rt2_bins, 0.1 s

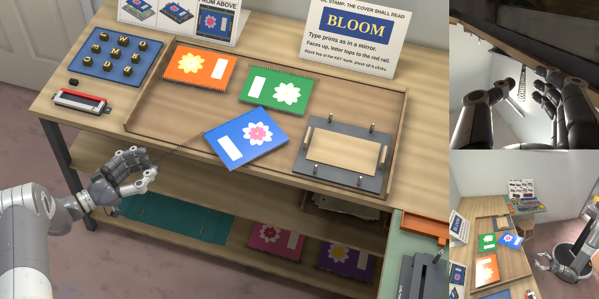R 742 155 6, 78 -62 8, 62 74 -26, 36, tips 0 -30 176, 30 28 178, 0 29 178, -30 29 178. Base. Camera -32 -344 1303, 56 19 -81, 32 -95 -1

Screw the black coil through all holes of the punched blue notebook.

0 128 128 128 128 128 128 207 128 131 128 128 125 128 128 126 128 128 126 128 128 128 128
